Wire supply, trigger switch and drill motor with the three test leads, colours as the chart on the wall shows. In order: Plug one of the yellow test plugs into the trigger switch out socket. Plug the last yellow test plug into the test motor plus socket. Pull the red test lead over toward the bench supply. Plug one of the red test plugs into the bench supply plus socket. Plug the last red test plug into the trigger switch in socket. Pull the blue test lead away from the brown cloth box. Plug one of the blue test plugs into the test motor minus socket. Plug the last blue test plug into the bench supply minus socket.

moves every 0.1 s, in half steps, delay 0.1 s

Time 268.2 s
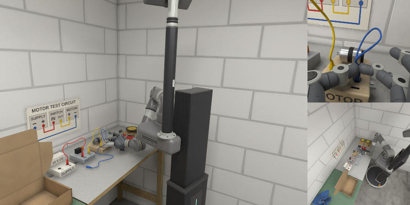C513 R415658609407506536535496593000t500489657i530571678m500509662r470570678e510568621

R500496500
hold
R498496498
hold
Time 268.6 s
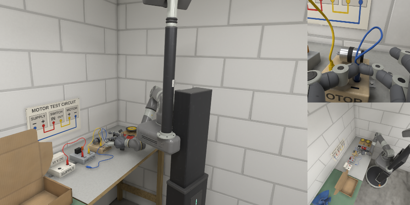C513 R415658609407506536535496593000t500489657i530571678m500508662r470570678e510567622

hold
Rt500499500m500512504
Rt500499500m500515507
Rt500501500m500515507
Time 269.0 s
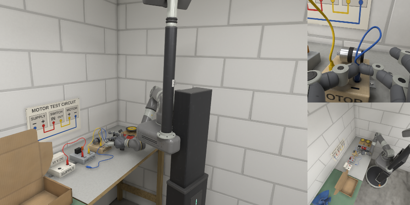C513 R415657608407506536535496593003t500489657i530571678m500515664r470570678e510567621

Rt500500501m500516506
Rt500500501m500511504
Rm500505504
hold
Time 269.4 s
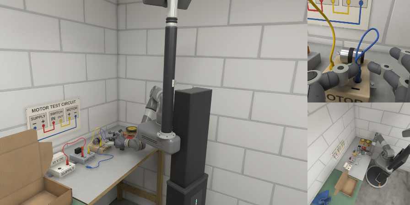C513 R415657608407506536535496593018t500489657i530571678m500530672r470570678e510567621

Rm500500503
Rm500502503
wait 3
R498502494
R497504488
